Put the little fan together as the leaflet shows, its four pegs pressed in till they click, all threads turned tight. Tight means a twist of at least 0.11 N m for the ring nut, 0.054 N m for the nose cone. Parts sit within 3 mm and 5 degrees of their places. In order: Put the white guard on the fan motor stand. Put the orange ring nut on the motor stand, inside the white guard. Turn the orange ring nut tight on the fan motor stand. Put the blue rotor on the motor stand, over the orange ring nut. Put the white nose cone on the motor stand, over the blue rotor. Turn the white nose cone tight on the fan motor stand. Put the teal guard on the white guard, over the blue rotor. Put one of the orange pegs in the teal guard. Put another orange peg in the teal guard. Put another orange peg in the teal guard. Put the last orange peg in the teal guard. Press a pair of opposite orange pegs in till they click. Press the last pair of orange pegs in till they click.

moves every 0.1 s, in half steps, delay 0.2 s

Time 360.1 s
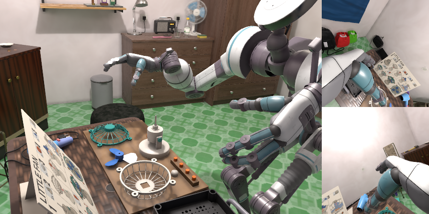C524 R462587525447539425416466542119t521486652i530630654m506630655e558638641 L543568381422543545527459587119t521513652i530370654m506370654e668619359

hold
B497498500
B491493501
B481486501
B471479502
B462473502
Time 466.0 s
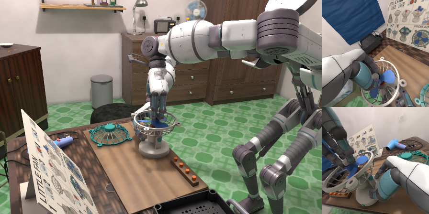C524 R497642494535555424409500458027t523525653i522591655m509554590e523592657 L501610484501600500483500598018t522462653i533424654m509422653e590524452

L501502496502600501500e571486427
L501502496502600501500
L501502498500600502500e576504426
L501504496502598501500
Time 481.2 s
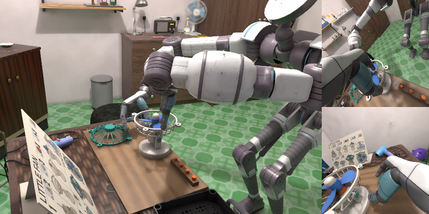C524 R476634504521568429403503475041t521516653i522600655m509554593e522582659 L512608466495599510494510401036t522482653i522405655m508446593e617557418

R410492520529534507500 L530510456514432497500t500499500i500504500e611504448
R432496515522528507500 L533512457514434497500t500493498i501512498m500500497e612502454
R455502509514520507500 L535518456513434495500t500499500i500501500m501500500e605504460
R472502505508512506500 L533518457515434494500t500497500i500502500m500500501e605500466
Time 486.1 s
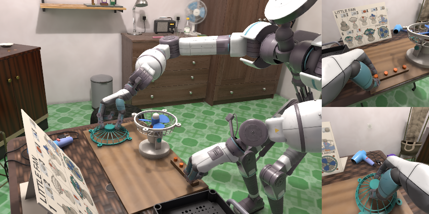C524 R453639508499582443400500503024t522527654i523589655m509554593e517579647 L536644434483593533588499547004t521459653i524423655m509446593e675557400

Rt500507499i500492498m500500497 Lt500499500i500501500
Rt501512498i501490497m500499496 Lt500495499i500503499m500500498
Rt501511498 L500500500t501493498i501505498m500501496
R500494500t501511498i501490498m500500496 L500492500
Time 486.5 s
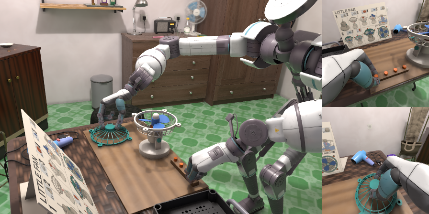C524 R453639508499582443400500502023t521527653i523587655m509554591e517579647 L536644434483593533588499547002t522458654i524425655m509446593e675557400

R500482500m500500496 L498480500t500491497i501507498m500500496
R502462500t501509499i501491499m500500496 L496464501500498502500t500494499i501505499m500500496
R504446499t501506499i501494499m500500496 L493446504503496503500t500497499i500504499m500500496
R506428499500502500500t500505499e497466505 L485426508508494506500m500500496
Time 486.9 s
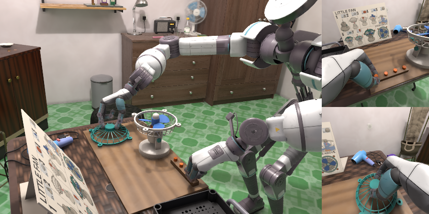C524 R453637508499582443400500502022t521528653i522587655m509554586e517578647 L536641434483593533588499547000t522455653i524426654m509446588e676556400

R508414498m500501498e497456505 L476410512510490508500m500499497
R514396499500502500500t501506499e497450505 L468394514515486509500m500499499
R518378498500502500500t501508499i500493499e499448502 L465382517517484510500
R527372493500502500500t501509499i501492499m500501498e498446499 L469390518517486510500
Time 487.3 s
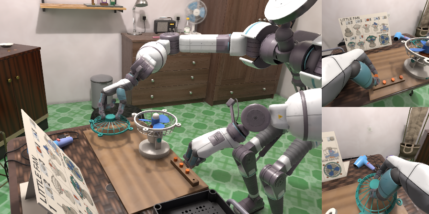C524 R455622507498582443400500503023t521527653i523587655m509554582e517570648 L532625436477590537585501552000t522456653i524426655m509445583e677552400

R539376484500504500500i501491498e496446491 L473404515515488509500
R560396469t501510498i501489498m500501498e493456479 L482436511510492506500
R579414454502502500500i501489498m500500498e491456463 L487460505507494504500
R597446441502502500500e489470455 L492482502t500496499
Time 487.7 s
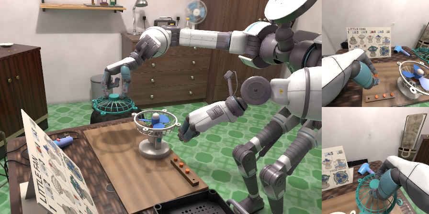C524 R461597505496582443400500506023t521528653i522587655m509556580e516560647 L526604440467584544580500560000t522456653i524426655m509445583e676548401

R608470436e488476441 L498494500
R613496433e486492435
R611506434500502500500e487494429
R599526443500506498500e489500429
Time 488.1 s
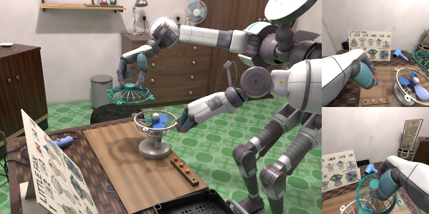C524 R481587494495582443400500508023t521528653i522587655m509556579e514555636 L525600440466582545579499561000t521456653i524426655m509445583e676547401

R582542455500508498500
R552554475
R526556489500502500500
R508544498
